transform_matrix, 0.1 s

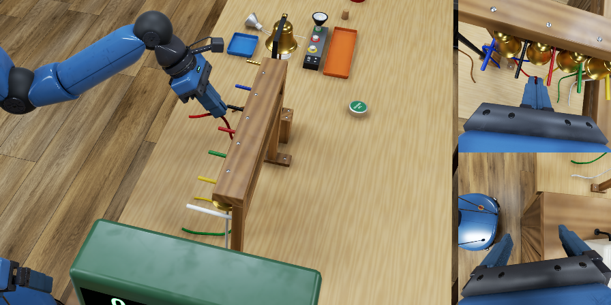R 455 -1 986, 17 43 -89, 89 31 33, 94. L 617 483 1089, 56 14 -81, 24 -97 -1, 4. Camera 1007 -332 1926, -28 62 -73, 90 43 2
right matrix: -0.420 0.891 0.170 0.455 0.845 0.315 0.433 -0.001 0.332 0.326 -0.885 0.986; gripper: 0.094
left matrix: 0.791 0.242 0.562 0.617 0.194 -0.970 0.145 0.483 0.580 -0.005 -0.815 1.089; gripper: 0.004

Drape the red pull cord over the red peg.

right matrix: -0.420 0.891 0.170 0.456 0.845 0.315 0.433 -0.001 0.332 0.326 -0.885 0.986
left matrix: 0.794 0.235 0.561 0.638 0.191 -0.972 0.137 0.465 0.577 -0.001 -0.817 1.112; gripper: 0.000
